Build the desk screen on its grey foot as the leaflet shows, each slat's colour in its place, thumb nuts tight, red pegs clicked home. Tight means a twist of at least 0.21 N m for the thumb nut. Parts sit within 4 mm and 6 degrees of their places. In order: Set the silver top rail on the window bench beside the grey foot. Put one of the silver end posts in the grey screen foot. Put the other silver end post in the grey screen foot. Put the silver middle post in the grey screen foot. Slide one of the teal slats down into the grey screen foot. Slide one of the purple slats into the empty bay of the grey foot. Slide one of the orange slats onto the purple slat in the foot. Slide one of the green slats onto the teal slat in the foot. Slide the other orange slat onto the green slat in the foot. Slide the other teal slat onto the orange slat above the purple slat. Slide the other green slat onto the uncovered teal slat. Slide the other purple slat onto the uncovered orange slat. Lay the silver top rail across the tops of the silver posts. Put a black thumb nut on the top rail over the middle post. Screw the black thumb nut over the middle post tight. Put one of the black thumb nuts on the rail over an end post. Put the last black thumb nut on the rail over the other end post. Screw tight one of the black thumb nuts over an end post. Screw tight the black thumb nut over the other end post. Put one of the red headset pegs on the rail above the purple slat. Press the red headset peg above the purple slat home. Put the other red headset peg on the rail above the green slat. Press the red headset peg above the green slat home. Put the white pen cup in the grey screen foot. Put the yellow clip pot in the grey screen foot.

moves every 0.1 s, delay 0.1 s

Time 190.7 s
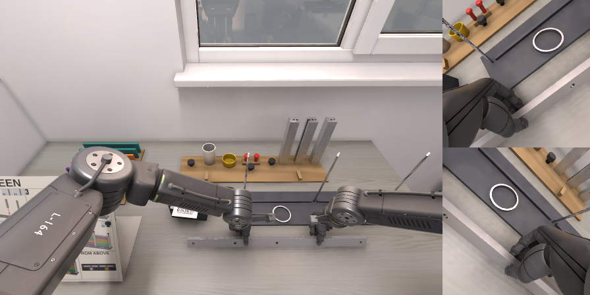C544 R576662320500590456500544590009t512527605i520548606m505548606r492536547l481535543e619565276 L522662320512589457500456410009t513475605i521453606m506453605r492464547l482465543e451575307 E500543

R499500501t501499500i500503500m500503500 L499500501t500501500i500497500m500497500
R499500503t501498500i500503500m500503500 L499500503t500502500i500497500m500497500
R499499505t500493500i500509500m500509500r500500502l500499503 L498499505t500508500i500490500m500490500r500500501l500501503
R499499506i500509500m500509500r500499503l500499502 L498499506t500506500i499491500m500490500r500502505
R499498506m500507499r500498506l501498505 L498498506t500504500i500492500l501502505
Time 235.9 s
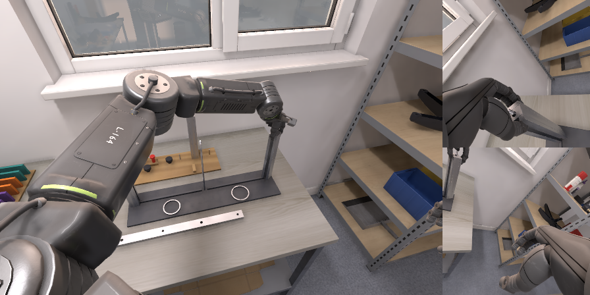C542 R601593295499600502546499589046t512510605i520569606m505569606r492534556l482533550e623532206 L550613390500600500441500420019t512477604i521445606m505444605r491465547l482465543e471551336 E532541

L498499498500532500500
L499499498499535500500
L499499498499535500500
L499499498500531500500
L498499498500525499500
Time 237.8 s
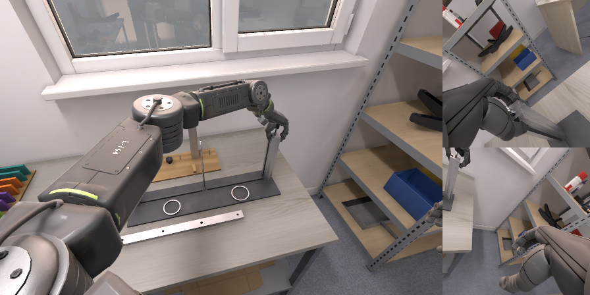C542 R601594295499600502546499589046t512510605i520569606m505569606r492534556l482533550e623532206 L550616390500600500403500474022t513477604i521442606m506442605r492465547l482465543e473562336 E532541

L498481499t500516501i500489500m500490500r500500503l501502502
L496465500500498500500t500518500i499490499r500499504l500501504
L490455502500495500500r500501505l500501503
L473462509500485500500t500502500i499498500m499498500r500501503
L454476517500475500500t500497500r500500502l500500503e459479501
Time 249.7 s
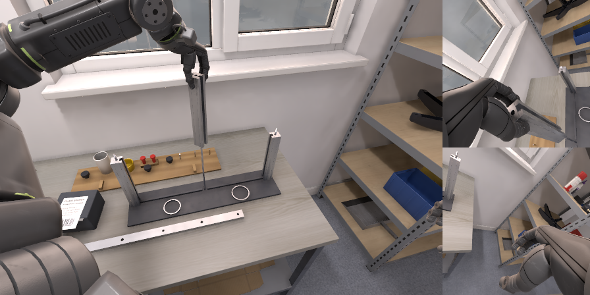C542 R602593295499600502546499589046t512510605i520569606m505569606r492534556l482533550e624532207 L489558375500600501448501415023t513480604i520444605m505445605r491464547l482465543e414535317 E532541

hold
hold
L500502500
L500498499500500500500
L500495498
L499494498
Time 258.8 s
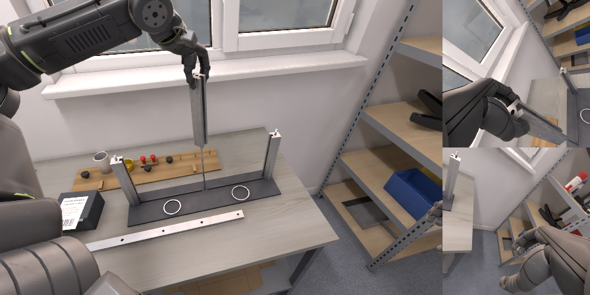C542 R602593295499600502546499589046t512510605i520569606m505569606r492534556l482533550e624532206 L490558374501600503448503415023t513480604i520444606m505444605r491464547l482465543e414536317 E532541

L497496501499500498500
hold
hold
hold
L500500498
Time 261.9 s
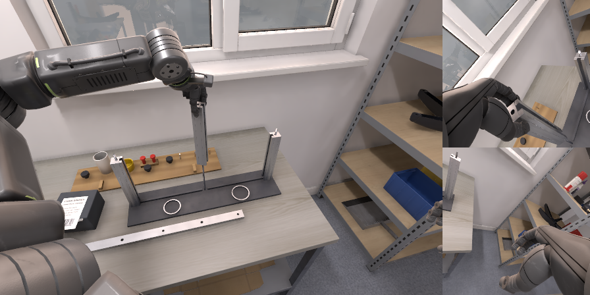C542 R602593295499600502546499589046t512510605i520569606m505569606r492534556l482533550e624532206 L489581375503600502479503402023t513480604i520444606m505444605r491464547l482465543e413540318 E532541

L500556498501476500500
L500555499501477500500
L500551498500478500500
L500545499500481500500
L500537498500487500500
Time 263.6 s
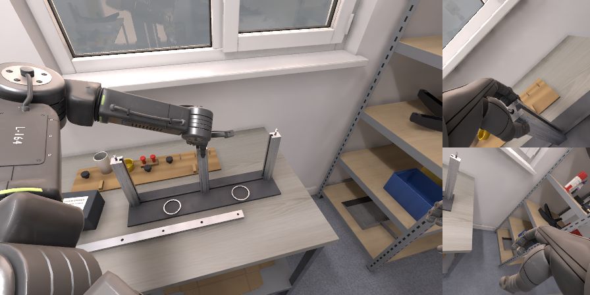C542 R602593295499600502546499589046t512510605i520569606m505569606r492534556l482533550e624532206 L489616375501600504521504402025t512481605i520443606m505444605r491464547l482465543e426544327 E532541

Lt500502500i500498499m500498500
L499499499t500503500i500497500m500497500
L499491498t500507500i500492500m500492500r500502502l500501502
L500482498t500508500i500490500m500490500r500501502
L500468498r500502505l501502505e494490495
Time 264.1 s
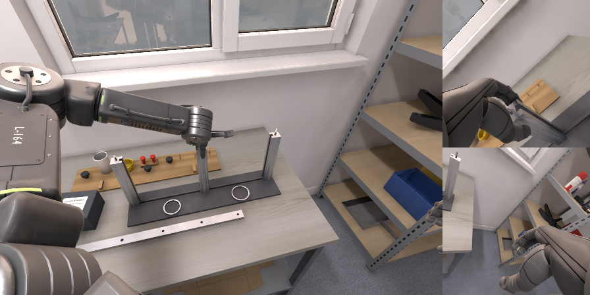C542 R601593295499600502546499589046t512510605i520569606m505569606r492534556l482533550e624532206 L489615375501600504521503402036t512486605i520437606m505437605r491465548l481465544e426544327 E532541

L501458497500501500500r500501503l500501502e492486493
L507451488500507500500l501502503e490484491
L514450477500513500500r500501503l501501502e491485491
L521451467500519500500e492486491
L524453461499522501500e493486492
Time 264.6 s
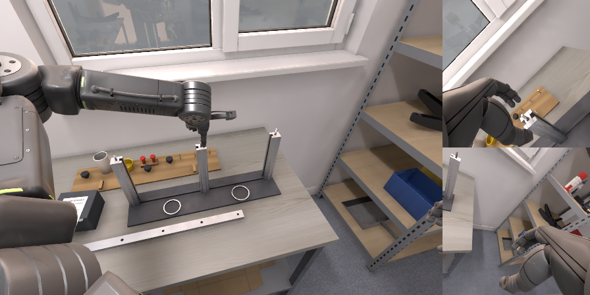C542 R601593295499600502546499589046t512510605i520569606m505569606r492534556l482533550e624532206 L492597371501600504512504401047t512490605i520431606m505431605r491466553l482468548e422539324 E532541

L525454459499523501500r500500502l500500501e496485493
L525455458499524501500
L525455458499524501500
L526455458499524501500e504477494
L526455458499524501500e506472492
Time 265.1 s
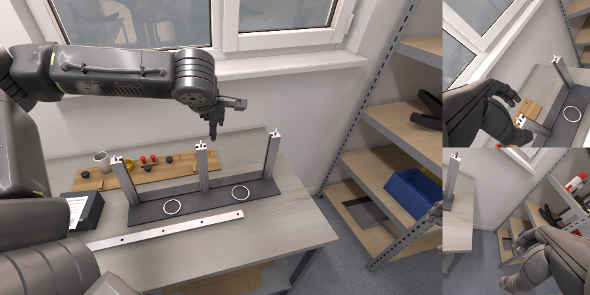C542 R602593295499600502546499589046t512510605i520569606m505569606r492534556l482533550e624532206 L502578354501600503479503402047t512491605i520431606m505431605r491467555l482468549e420534321 E532541

L526455458499524501500e508471492
L526455458499524501500e509474493
L526455459499524500500e511475494
L526455459498524500500
L526456460498524500500
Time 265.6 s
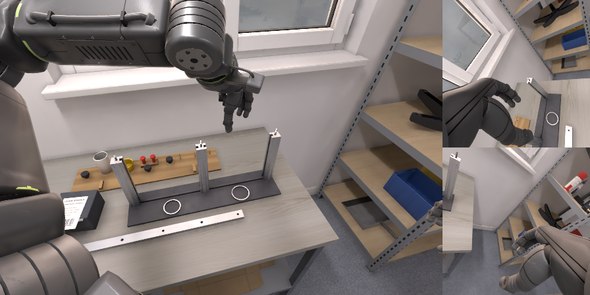C542 R601593295499600502546499589046t512510605i520569606m505569606r492534556l482533550e624532206 L513560337500600502447502415047t512491605i520431606m505431605r491467555l482468550e423523318 E532541

L524459462499522501500
L521464466499519500500
L516472474499515500500
L511480481499511500500t500499500
hold
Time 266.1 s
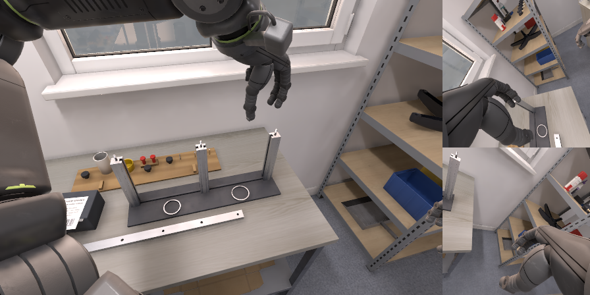C542 R601593295499600502546499589046t512510605i520569606m505569606r492534556l482533550e623532206 L522545323499600501426500433047t512491605i520431606m505431605r491467555l482468550e429514316 E532541

L502495495
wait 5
L499500499
hold
hold
B499504503
B496514510
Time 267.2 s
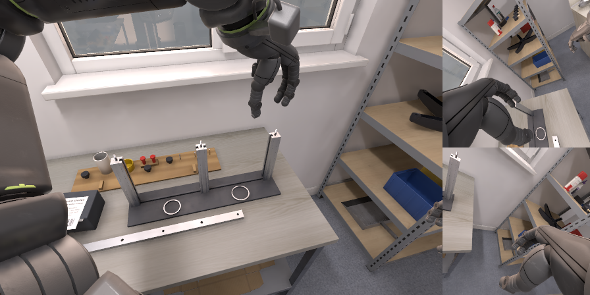C542 R601593295499600502546499589046t512510605i520569606m505569606r492534556l482533550e624532206 L523543322500600500423500436046t512490605i520431606m505431605r491467555l482468550e431513316 E532541

L497500500 B491528520
B485542530
B481552537
B480557541
B480556541
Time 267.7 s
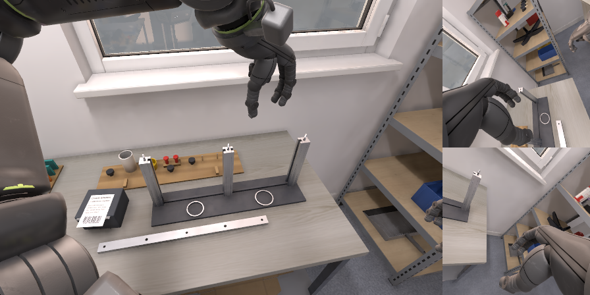C542 R600593295498600502546499589046t512510605i520569606m505569606r492534556l482533550e622532207 L521543322499600500423500436046t512490605i520431606m505431605r491467555l482468550e428514316 E532541

B482551537
B485542530
B490530522
B495515511
hold
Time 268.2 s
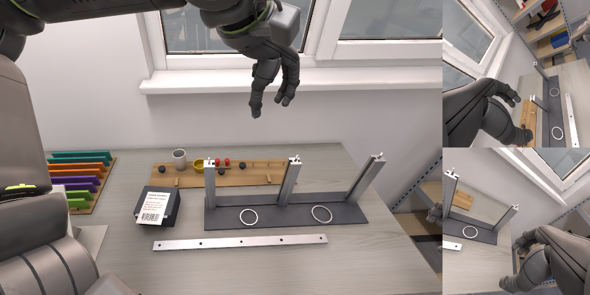C542 R602593295499600502546499589046t512510605i520569606m505569606r492534556l482533550e625532206 L523543322500600500423500436046t512490605i520431606m505431605r491467555l482468550e433513316 E532541

hold
hold
hold
hold
hold
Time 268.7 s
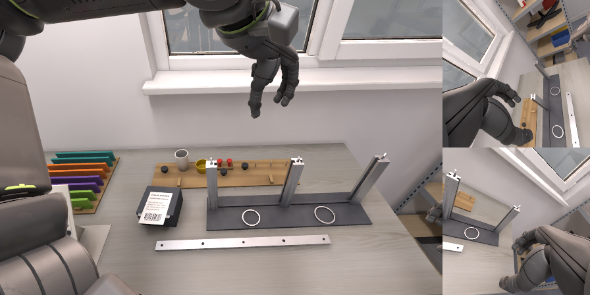C542 R601594295498600502546499589046t512510605i520569606m505569606r492534556l482533550e623532207 L522543322499600500423500436046t512490605i520431606m505431605r491467555l482468550e429513316 E532541

hold
hold
hold
R500502499 L499502499
R499508499e500509501 L498508499e500509500
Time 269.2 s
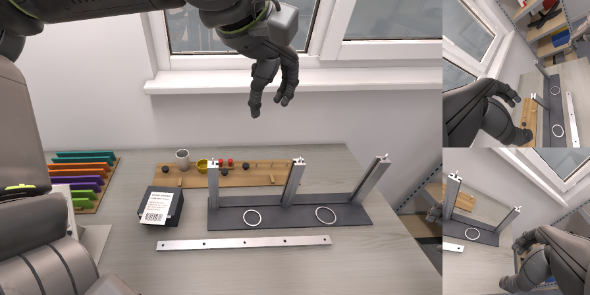C542 R601593295499600502546499589046t512510605i520569606m505569606r492534556l482533550e623532206 L523543322499600500423500436046t512490605i520431606m505431605r491467555l482468550e430513316 E532541

R498517499e500518501 L498517499e501518500
R499526499e500526501 L499526499e501526501
R499532499e501529502 L500532499e501529502
R500531499e501529502 L500531499e500528502
R499527499e500527501 L500527499e500526501
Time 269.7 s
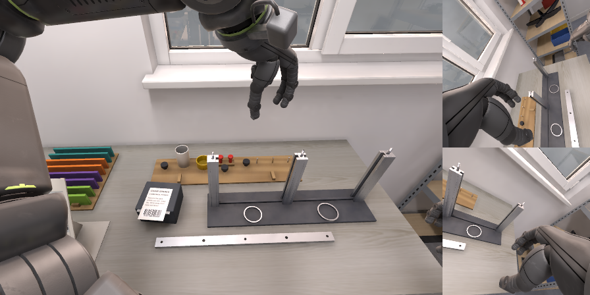C542 R602594295499600502546499589046t512510605i520569606m505569606r492534556l482533550e624533207 L523544322499600500423500436046t512490605i520431606m505431605r491467555l482468550e430514316 E532541

R499525499e500526501 L499525499e500526500
R499524499e500526501 L499525499e501526500
R500524499e500526501 L499525499e501526500
R500524500e500526501 L499525499e501526500
R500525500e500526501 L499525499e501526500
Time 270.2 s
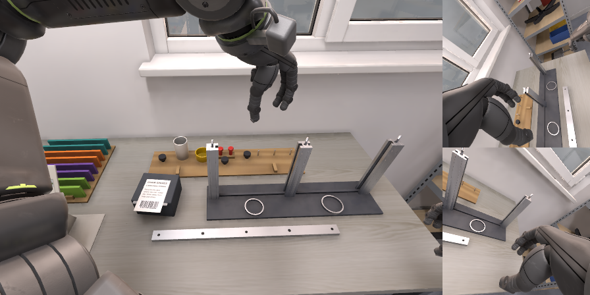C542 R601595295499600502546499589046t512510605i520569606m505569606r492534556l482533550e624533207 L523545322500600500423500436046t512490605i520431606m505431605r491467555l482468550e430514316 E532541

R499525499e500526501 L499525499e501527500
R499522499e499525500 L499522499e501526500
R499516499e499520499 L499516499e501521499
hold
L500502499
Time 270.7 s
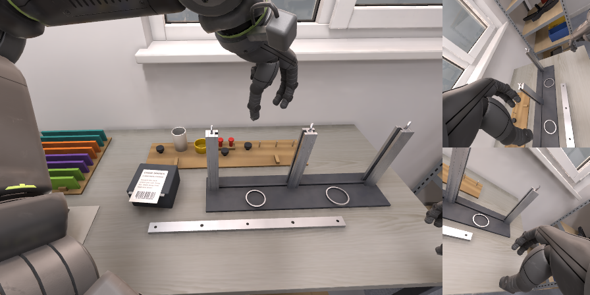C542 R601594295499600502546499589046t512510605i520569606m505569606r492534556l482533550e624532206 L523544322500600500423500436046t512490605i520431606m505431605r491467555l482468550e430514316 E532541

hold
hold
hold
hold
L500500500500501499500
L502500501499502498500
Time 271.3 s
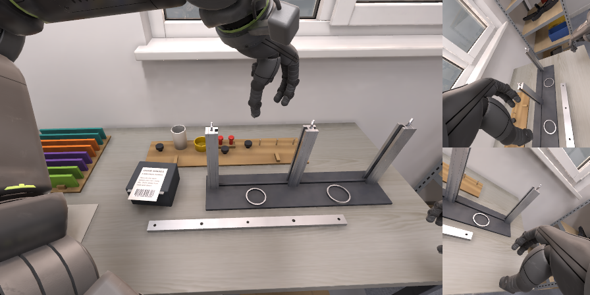C542 R601593295499600502546499589046t512510605i520569606m505569606r492534556l482533550e624532206 L523543322500600500423500436046t512490605i520431606m505431605r491467555l482468550e431513316 E532541

L504500503499503495500e499510507
L507500505498504493500e499515510
L508499509497505490500e497522513
L510499513497507488500e496526514
L510499517497507486500e494530514
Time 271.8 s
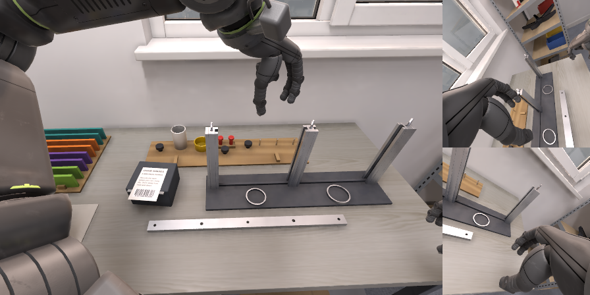C542 R601593295499600502546499589046t512510605i520569606m505569606r492534556l482533550e624532206 L526543324508600497420505440046t512490605i520431606m505431605r491467555l482468550e430517319 E532541

L508499522497507483500e491534513
L506498528498505481500e488539512
L501498535499503479500e485543509
L495500543502501478500e482545505
L488502550504498478500e480546501
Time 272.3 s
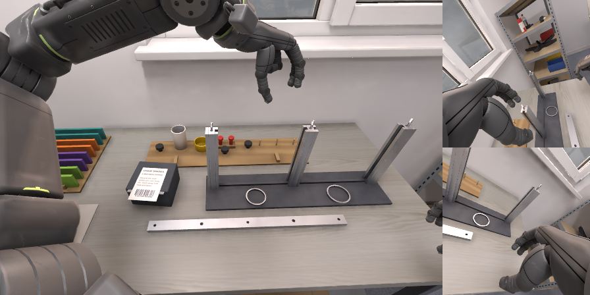C542 R601593295499600502546499589046t512510605i520569606m505569606r492534556l482533550e624532206 L530542335532594492419523446046t512490605i520431606m505431605r491467555l482468550e426532324 E532541

L479504557506495479500e476543495
L468506563509491481500e472541489
L457509567513487483500e469537483
L446511569517484487500e467531478
Re500500501 L435513568520482491500e467523473
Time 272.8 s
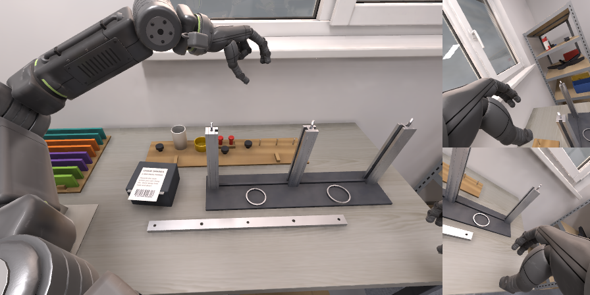C542 R601593295499600502546499589046t512510605i520569606m505569606r492534556l482533550e624532206 L519544361558581507435551443046t512490605i520431606m505431605r491467555l482468550e416550321 E532541

L427512564523481496500e466513469
L421509558526481502500
L420503551529481508500
Re499500501 L423496543531483514500e477484469
L430488534533485518500e481474471
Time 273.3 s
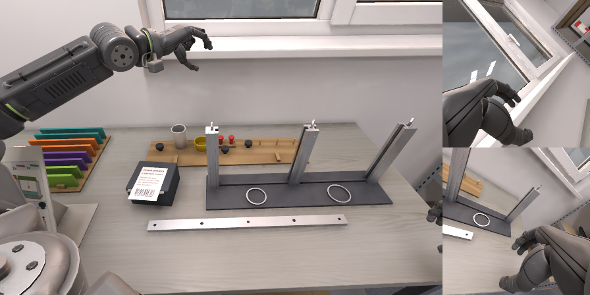C542 R602593295499600502546499589046t512510605i520569606m505569606r492534556l482533550e624532206 L489547388552570549450571451046t512490605i520431606m505431605r491467555l482468550e402554309 E532541

L440480527535489524500e486464474
L453473521536492528500e494457481
L473469514534497529500
L492468510533501530500
L510468506531506530500
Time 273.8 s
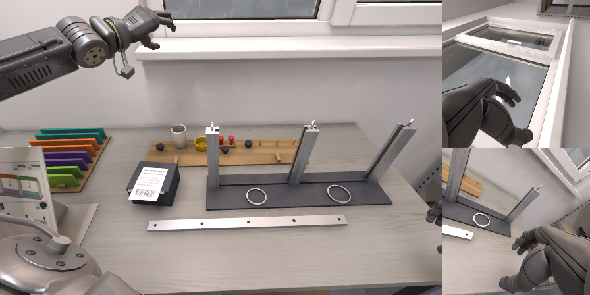C542 R602593295499600502546499589046t512510605i520569606m505569606r492534556l482533550e624532207 L467538400523549584430569479046t512490605i520431606m505431605r491467555l482468550e397540299 E532541

L526472503529509529500
L540477499527513527500
L550484496525515525500e528470517
L556491494523517523500e530473519
L559498491520518520500e532476520
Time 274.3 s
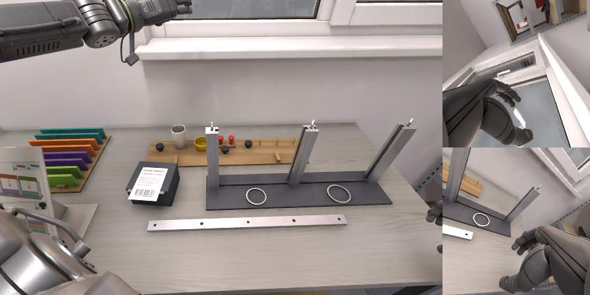C542 R602593295499600502546499589046t512510605i520569606m505569606r492534556l482533550e624532206 L480526401523519595408536515046t512490605i520431606m505431605r491467555l482468550e405524301 E532541

L559503489517518517500
L555507487514517514500
L550509486512516511500
L543510487510515509500
L535509488508512507500
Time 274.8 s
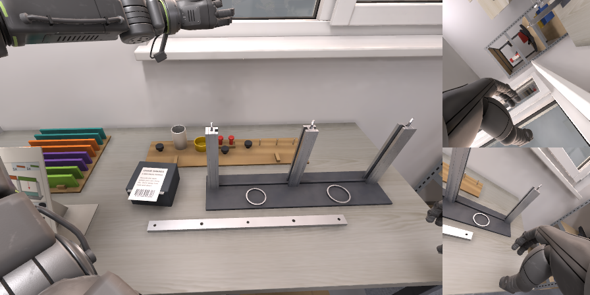C542 R601593295499600502546499589046t512510605i520569606m505569606r492534556l482533550e624532206 L504528397543505590410508543046t512490605i520431606m505431605r491467555l482468550e417516309 E532541

L526507490505509505500
L517505492503506503500
hold
L503501497
hold
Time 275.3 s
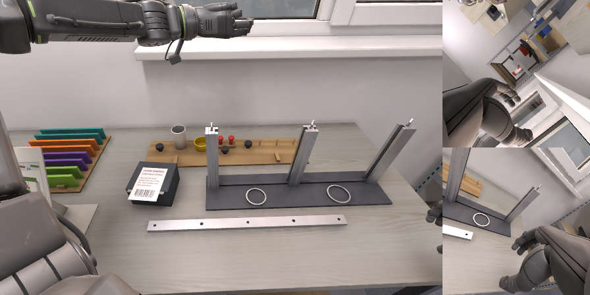C542 R601593295499600502546499589046t512510605i520569606m505569606r492534556l482533550e624532206 L513531394553502585415500553046t512490605i520431606m505431605r491467555l482468550e423515313 E532541

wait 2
R500498499 L499498499
R500493499e500493501 L499492499e502492501
R500484499e500485501 L500483499e502483501
R500475499e500476501 L500474499e502475501
R500470498e500472500 L500469498e502471501
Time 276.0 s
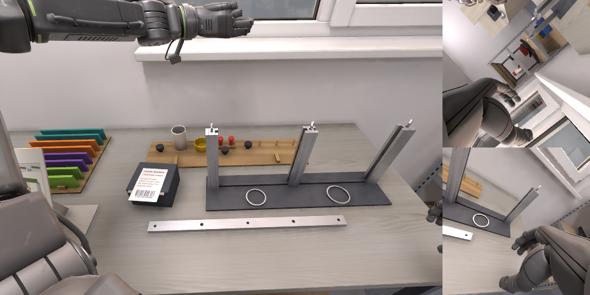C542 R601593295499600502546499589046t512510605i520569606m505569606r492534556l482533550e624532206 L513530394553502585415500553046t512490605i520431606m505431605r491467555l482468550e423515313 E532541

R500469499e500471501 L499469498e502471501
R500474499e500473502 L499473498e501473502
R500482499e500481502 L500482499e501482502
R499492499
L500498499
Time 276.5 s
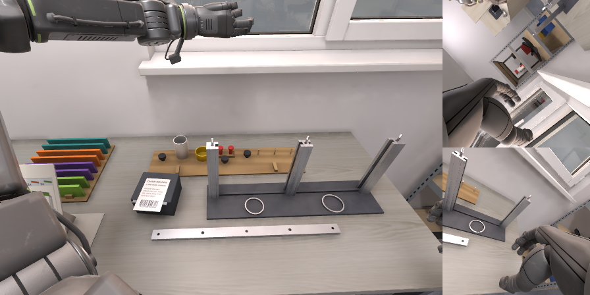C542 R602593295499600502546499589046t512510605i520569606m505569606r492534556l482533550e624532206 L513530394553502585415500553046t512490605i520431606m505431605r491467555l482468550e423515313 E532541

hold
hold
hold
L496503494499496501500t500497500i500503500m500504500
L492508489497491502500t500491500i500509500m500509500
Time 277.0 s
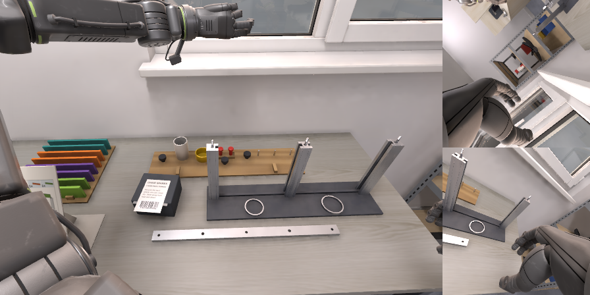C542 R601593295499600502546499589046t512510605i520569606m505569606r492534556l482533550e624532206 L514531394552502585415500552046t512490605i520431606m505431605r491467555l482468550e423515313 E532541

L483516482495484503500t500488500i500512500m500512500
L475522478494479504500t500489500i500512500m500511500
L462527477494476503500t501497499i500503499m500503499l500499500
L451529480495476502500t501490497i499506498m500506498r500499499l500499499
L442530486498478500500t500497500i500502500m500502500r500499500l500500501
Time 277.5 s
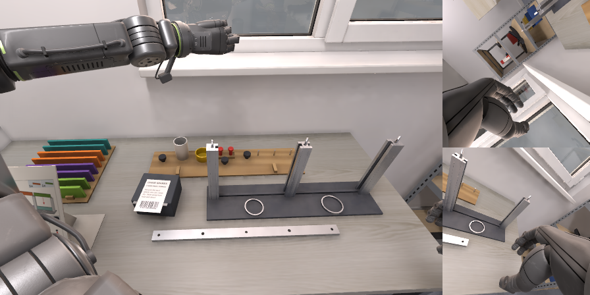C542 R601593295499600502546499589046t512510605i520569606m505569606r492534556l482533550e624532206 L503539387529510595404500529022t513478604i520444605m505444605r491467555l482467549e410529310 E532541

L440532490500481499500t500494499i500505499m500504499l501500500e476607481
L443535492502484498500t501490497i499506498m500505498r500500498l501500498
L445538494502486499500t500502500i500499500m501500500r500500501l501500500
L451537495502487499500t500497499i500501500m500502500r500500499
L459534496501489499500t499507503i501496502m500497502r500500502l500500502
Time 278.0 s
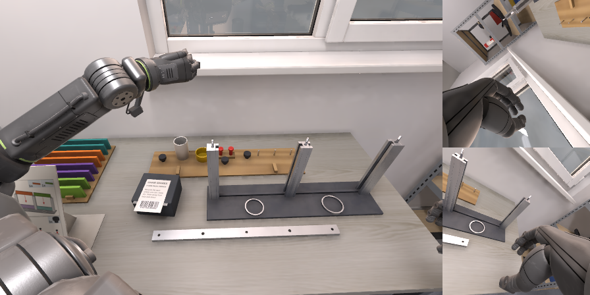C542 R601593295499600502546499589046t512510605i520569606m505569606r492534556l482533550e624532206 L479553383505509599400501505009t513470602i519449604m505449604r492466554l483467549e400573302 E532541

L470527496501491499500t500498500i500500501m500501500r500501500l499500500
L479520497500493500500t500504502i500498501m500497501r500500501l500500501
L488511498
hold
Lt500502500
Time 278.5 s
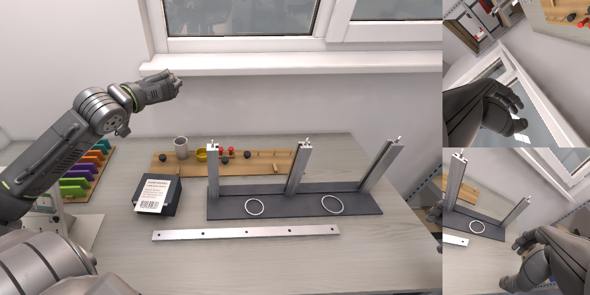C542 R602593295499600502546499589046t512510605i520569606m505569606r492534556l482533550e624532207 L468563382494509599400502494016t513474605i520446605m505446605r492466556l482467550e400589292 E532541

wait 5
L501499499
hold
hold
hold
L494504498500498499500
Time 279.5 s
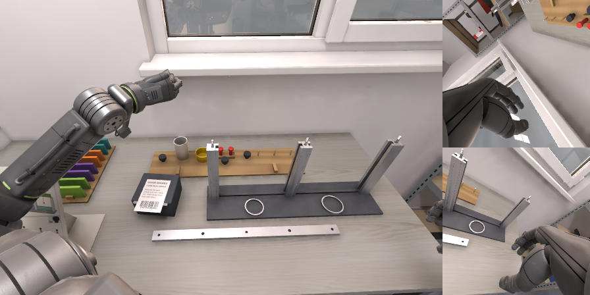C542 R601593295499600502546499589046t512510605i520569606m505569606r492534556l482533550e624532207 L468563383494509599400502494017t513476604i520446606m505446605r492466556l482467550e400589292 E532541

L488512498499495499500
L480523497498491499500
L473532497497487498500
L467540498496483497500
L463545500495480496500
